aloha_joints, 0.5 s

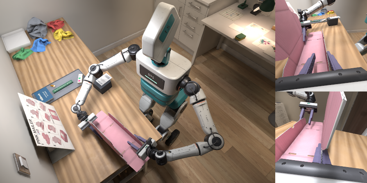R joints 73 30 -92 53 -30 63 -93, 577 -52 28, -4 88 -47, 100 2 -4, 3. L joints 52 59 -65 98 -52 55 -76, 451 120 52, 2 -86 -50, -100 -3 0, 50. Torso joints 299. Base. Camera 702 454 1157, -41 -43 -81, -70 72 -3
[0.902, 1.037, -1.137, 1.705, -0.909, 0.966, -1.321, 0.39, 1.272, 0.520, -1.599, 0.921, -0.515, 1.103, -1.624, 0.02, 0.299, 0.000, 0.000, 0.000]

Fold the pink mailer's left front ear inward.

[0.690, 1.319, -1.066, 1.737, -0.699, 1.056, -1.651, 0.39, 1.268, 0.517, -1.595, 0.911, -0.513, 1.112, -1.637, 0.00, 0.300, 0.000, 0.000, 0.000]
